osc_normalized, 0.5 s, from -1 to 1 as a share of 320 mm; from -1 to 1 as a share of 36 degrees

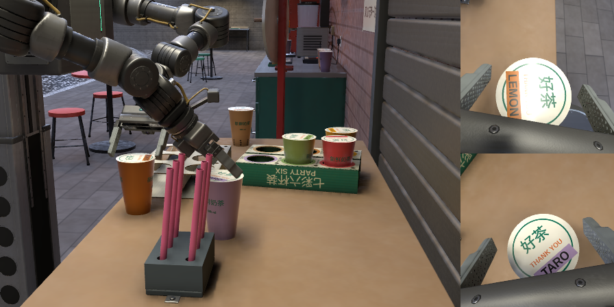R 566 -326 160, 55 40 -73, 58 -81 0, 110. L 329 -220 150, -5 -68 -73, -100 7 0, 110. Base. Camera 790 -1459 469, -18 95 -24, 98 18 0

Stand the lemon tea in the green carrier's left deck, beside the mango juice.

[0.000, 0.000, 0.000, 0.000, 0.000, 0.000, -0.99, -0.002, -0.002, -0.039, 0.000, 0.000, 0.000, -1.00, 0.000, 0.000, 0.000]
